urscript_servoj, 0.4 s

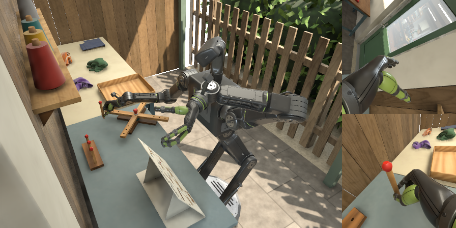R joints 2 40 13 96 9 -57 96, 519 -551 117, 71 11 -70, 16 -99 1, 4, tips 15 32 124, 16 58 125, 7 45 63, -10 42 56, -22 42 51. L joints 5 129 30 118 -112 63 1, 487 333 648, 96 -26 -2, -24 -91 32, 96, tips 15 12 123, 21 -106 124, 4 -106 125, -13 -107 122, -28 -104 102. Torso joints 457. Base. Camera 735 893 1151, -36 -71 -60, -88 47 -2
servoj([0.0436, 0.7063, 0.2208, 1.6730, 0.1552, -0.9981, 1.6813]) # right
rq_move(243) # right
set_thumb([0.015, 0.032, 0.124]) # right
set_index([0.016, 0.058, 0.125]) # right
set_middle([0.007, 0.045, 0.063]) # right
set_ring([-0.010, 0.042, 0.056]) # right
set_little([-0.022, 0.042, 0.051]) # right
servoj([0.0796, 2.2465, 0.5188, 2.0551, -1.9630, 1.0970, 0.0133]) # left
rq_move(0) # left
set_thumb([0.015, 0.012, 0.123]) # left
set_index([0.021, -0.106, 0.124]) # left
set_middle([0.004, -0.106, 0.125]) # left
set_ring([-0.013, -0.107, 0.122]) # left
set_little([-0.028, -0.104, 0.102]) # left
set_torso([0.457])
set_base([0.000, 0.000, 0.0000])

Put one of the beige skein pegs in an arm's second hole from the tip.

servoj([-0.2077, 0.7633, 0.4677, 1.7457, 0.2750, -0.9611, 1.6518]) # right
rq_move(255) # right
set_thumb([0.016, 0.045, 0.120]) # right
set_index([0.018, 0.046, 0.121]) # right
set_ring([-0.010, 0.041, 0.057]) # right
set_little([-0.021, 0.042, 0.050]) # right
servoj([0.0787, 2.2474, 0.5189, 2.0547, -1.9628, 1.0972, 0.0137]) # left
set_base([0.000, 0.000, 0.0001])
